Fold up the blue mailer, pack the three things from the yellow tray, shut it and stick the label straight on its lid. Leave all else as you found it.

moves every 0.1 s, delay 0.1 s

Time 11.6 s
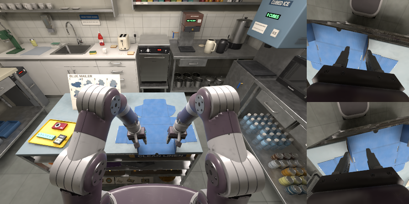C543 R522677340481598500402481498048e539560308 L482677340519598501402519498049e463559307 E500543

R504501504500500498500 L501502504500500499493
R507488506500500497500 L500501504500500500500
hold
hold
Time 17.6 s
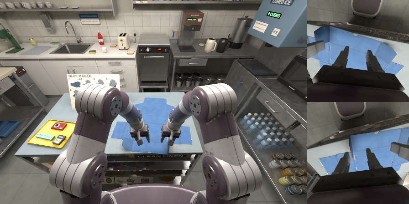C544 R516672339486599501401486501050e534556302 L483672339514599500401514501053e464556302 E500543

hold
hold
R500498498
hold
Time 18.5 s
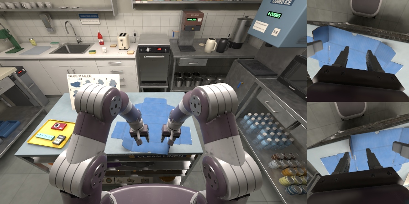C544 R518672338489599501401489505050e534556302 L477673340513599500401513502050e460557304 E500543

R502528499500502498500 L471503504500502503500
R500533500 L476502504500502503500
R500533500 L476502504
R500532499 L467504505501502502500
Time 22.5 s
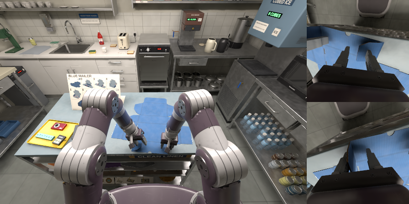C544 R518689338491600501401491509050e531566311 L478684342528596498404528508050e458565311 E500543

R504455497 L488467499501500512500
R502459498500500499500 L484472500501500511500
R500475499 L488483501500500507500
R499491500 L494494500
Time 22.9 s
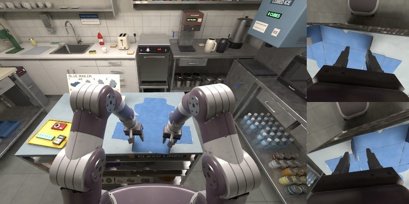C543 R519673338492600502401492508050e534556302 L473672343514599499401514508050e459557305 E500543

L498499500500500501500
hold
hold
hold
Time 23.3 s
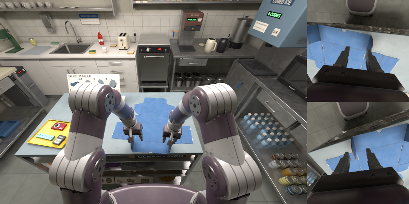C544 R519673338492600501401492508050e534556302 L473672342514599499401514508050e459557304 E500543

hold
R508505520501500500500 L493504521502499501500
R517510541503500500500 L485510543503499501500
R520513550504500500500 L482514552503499501500
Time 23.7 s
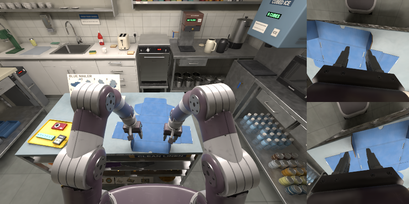C543 R522675347492600503401492508050e536559308 L470674352513599501401513508050e457561311 E500543

R520513550504500499500 L482514553504499501500
R520512549505500499500 L482512551505499501500
R520511548505500499500 L481512550506500502500
R520511548505500499500 L481512550506499502500
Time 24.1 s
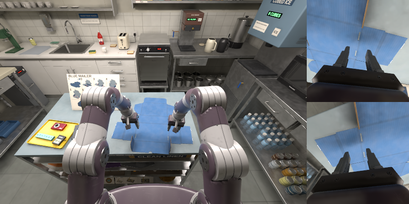C544 R530681368492599508401492508050e540570318 L462681373511599507401511508050e453573321 E500543

R520512548505500499500 L482512551505499502500
R520512549505500499500 L482512552505499501500
R519512545505500500500 L483513548505499501500
R512515528 L489516529
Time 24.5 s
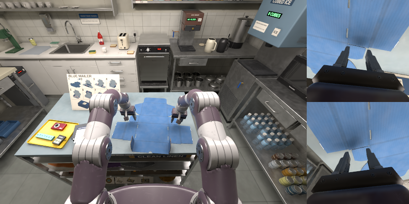C544 R538687389493599513401492507050e545584327 L454686395509599512401509507050e450590330 E500543

R504517509 L496517509
R500514500 L499514500
R500509498 L500509499
R500507499 L500507499
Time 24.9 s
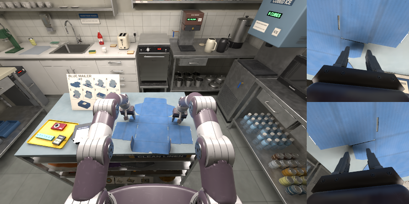C544 R539693391493599515401491507050e545590330 L453693398509599514401508507050e449596332 E500543

R500505500 L500506499
R500504500 L500504499
R500503499 L500502499
R500501498 L500501499
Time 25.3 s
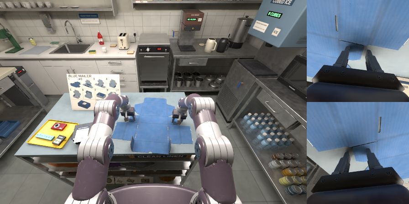C544 R539695392493599515401491507050e545592330 L453695398509599514401508507050e449598332 E500543

hold
hold
hold
R495500499 L505500499
R491500500 L509500499
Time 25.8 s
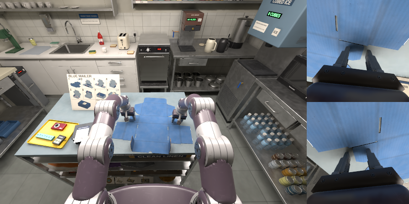C544 R539695392493599515401492507050e545592331 L453695398509599514401508507050e450598333 E500543

R490500500 L510500499
R491500500 L509500499
R493500500 L507499499
R494499500 L507499499
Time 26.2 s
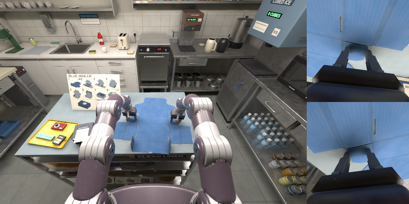C544 R536695392494599515401492507052e543592331 L456695398508599514400507507051e451598333 E500543

R494497500 L507497499
R494494500 L506494498
R493490500 L507490498
R493488499 L507488498
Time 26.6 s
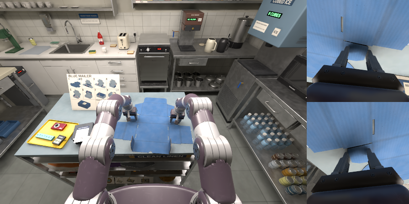C544 R536694392494599515400493507052e543591330 L456694398507599514400506507052e452596332 E500543

R491485499 L509486498
R489484500 L511485497
R486483501500501502500 L515483497
R483483501 L518484497
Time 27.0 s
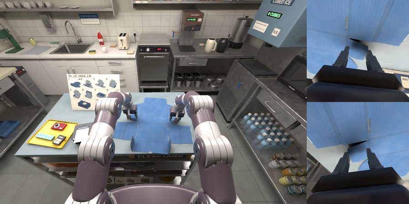C544 R534688392495599515400494507052e541586329 L458687398507599515400506507052e453591331 E500543

R478485501501501505500 L521486497499500495500
R475488502501500507500 L524489496499500493500
R471493502501500509500 L528494496499500492500
R469499502501500510500 L530501496499500490500
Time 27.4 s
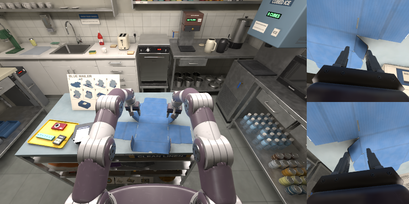C543 R526679394491598516401490507051e538583328 L466679399511598515401510507051e456587330 E500543

R468507503501500511500 L531508496498500488500
R469515503500500513500 L531516496497500487500
R473527503500500513500 L527528497497500487500
R478537503500499512500 L522538497497500488500
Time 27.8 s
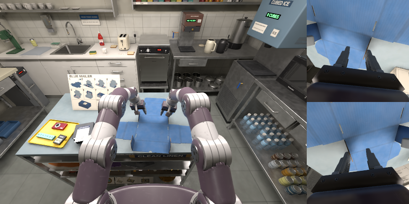C543 R513677396477596517403476507048e536585330 L479677399525596515403524507047e459590332 E500543

R486539503500499509500 L513539500498500492500
R492519504502500505500 L507519502500500495500
R497511497 L503511496
R499506496501500501500 L501506495
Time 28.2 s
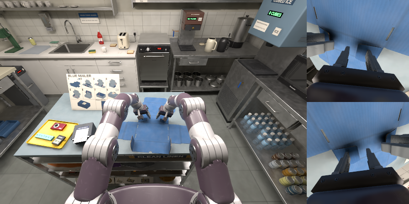C544 R508691393468593517406467507050e536593329 L484691396534593512406533506050e458597331 E500543

R500503497500500501500
R500501499 L500501499500500500500
R500490499499500499500 L500490499500500501500
R500477499499500496500 L500477499500500504500
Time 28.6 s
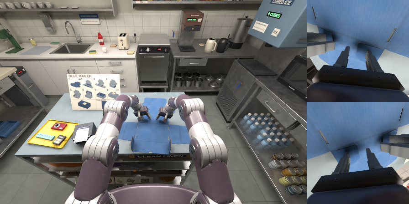C544 R508691394468593517406466507050e536592330 L484691396534593512406533507050e459596332 E500543

R502467499500500492500 L498468498501500507500
R506464496500501490500 L495464497501500509500
R513461492499501493500 L487461494500500508500
R520462487498500496500 L478462490499500505500
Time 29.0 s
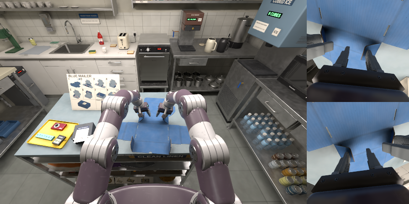C544 R510678393478596517403477507050e534581325 L482677396524596513403523507050e460585327 E500543

R531474480497499497500 L467473486498500503500
R540487474496499497500 L457487482496500504500
R544495472495499496500 L452496480496501504500
R545499471495500496500 L450499479496501504500
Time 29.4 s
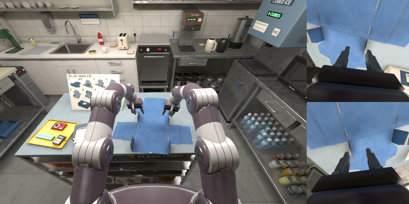C544 R524668385482598512402481507050e542571320 L467668390519598510402518506050e452576323 E500543

R545500471496500496500 L451500478496500505500
R545500471496499496500 L451499478496500505500
R546501471495499496500 L451500479496501505500
R544505472495500496500 L452504480497501504500
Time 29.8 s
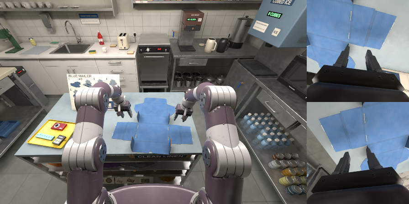C544 R543669373487599507401486507050e550566315 L446668381513599504401513506050e443572320 E500543

R538517476496500496500 L459518483497500504500
R529531481497500497500 L468532486497500503500
R520543488 L479543491
R511546494499500499500 L488545496499500502500
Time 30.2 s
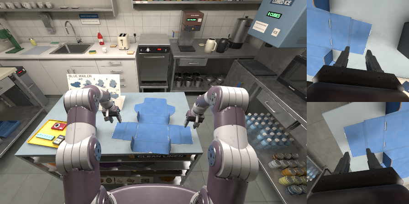C544 R558678365491600502401491507050e557571318 L430678374509600500401509507050e436578322 E500543

R505537497 L495537498
R502525498 L498525498
R501515498 L500515498
R500510498 L500510499
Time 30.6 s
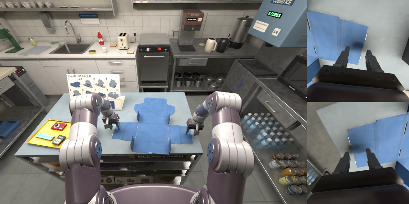C544 R560693363491600501401491507050e559579321 L428692373508600499401508507050e435586325 E500543

R500507499 L500507499
R500505500 L500505499
R500504499 L500503500
R500504499 L500503499
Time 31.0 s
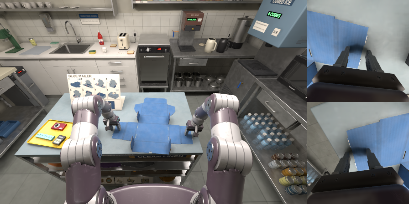C544 R560696364492600501401492508050e559581323 L428695373508600499401508507049e435588326 E500543

hold
hold
R497502499 L505501498
R493500499 L510500497
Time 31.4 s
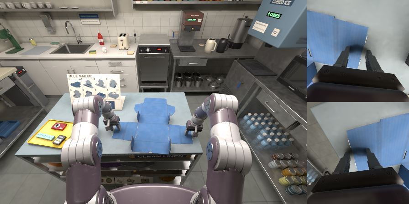C544 R560696364493600501401492508050e558581323 L429695374507600500400507507050e435588327 E500543

R491500500 L512500497
R491500500500500501500 L510500497
R492500500 L507500498
R494499500 L505499499
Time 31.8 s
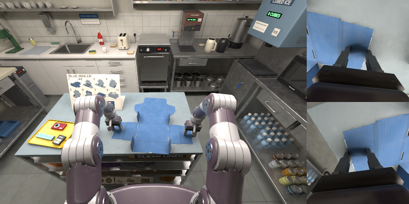C544 R557696364493600501401493507052e556581323 L432695373507600500400507507051e437586326 E500543

R495497499 L506497498
R495494499 L506494498
R495490499 L506490497
R494487499 L507487497
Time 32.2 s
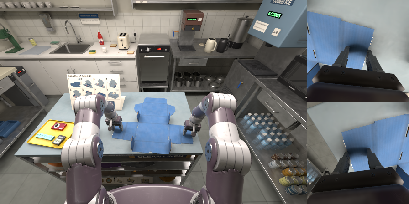C544 R557694364494600501400493507052e556579322 L432694373506600500400506507052e438584325 E500543

R491484499 L509485497
R489482499 L511483497
R485481500 L515481497
R480480500 L520481497
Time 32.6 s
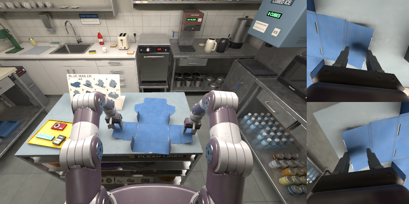C544 R555687364494600501400494507052e554574320 L434686373506600500400506507051e440579323 E500543

R474481501 L526482496
R469485502 L531486496
R465492502 L535493495
R468498502 L532498496
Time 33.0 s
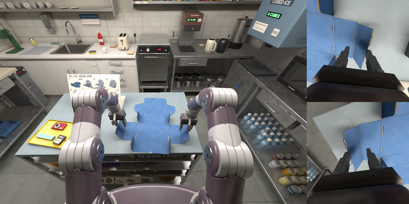C543 R545678366494600501400494507051e547569318 L444678373505600500400505507050e447573321 E500543

R490501500 L509502497
R516502498 L484503499
R529501497 L471501500
R530499496 L470499500
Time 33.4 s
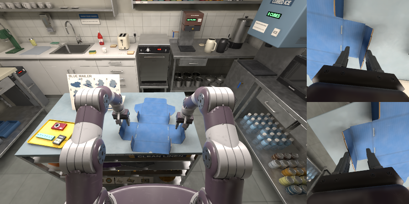C544 R545678365493600500401493507050e549569317 L445677372507600500400507507050e444573320 E500543

R520497496 L480497500
hold
hold
L500499499
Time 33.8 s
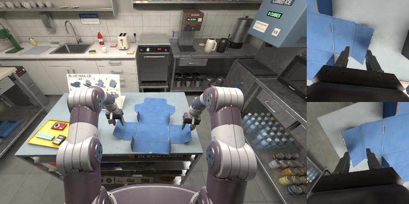C544 R551677364492600501401492508050e552568316 L438677372508600500401508507050e441574320 E500543

hold
R500499499
R489500500501490499460 L504497492501507500460
R470502502501473499460 L511494481501519501460
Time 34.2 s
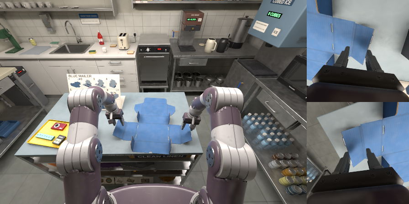C544 R551677364492600501401492506050e551568316 L438677372508600500401508508050e442572319 E500543

R456503503501462498460 L515493472501527501462
R451502503502459498489 L516494469501529501500
R450501503502458498500 L516495469501530501500
R452501503502458498500 L517496470501530502500
